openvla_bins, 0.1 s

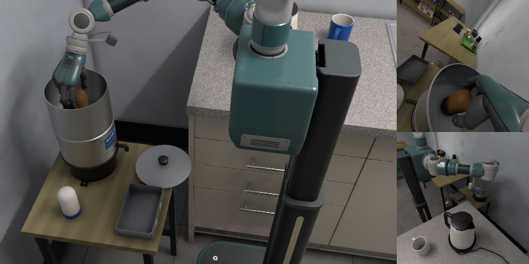R -349 -99 1327, -2 69 73, -35 68 -65, 55, tips 15 11 124, 24 82 125, 7 82 126, -10 41 66, -22 39 59. Base. Camera 1189, 2 -69 -72

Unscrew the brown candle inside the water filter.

128 127 128 128 146 148 147 128 128 128 128 128 128 128 128 128 128 128 128 128 128 128 128 128 128
